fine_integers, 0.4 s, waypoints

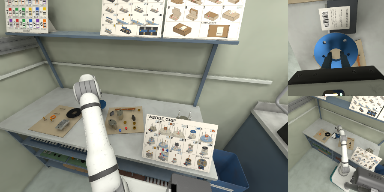R 479 -559 171, -1 0 -100, 0 -100 0, 25. Base. Head -77 36. Camera -56 64 780, 18 -79 -59, -98 -22 0
47902,-55861,17118,-31378,-67,81,2455,0,0,0,-13497,6249

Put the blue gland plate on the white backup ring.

40145,-56789,17416,-31378,-59,67,3406,24,0,0,-13495,6249
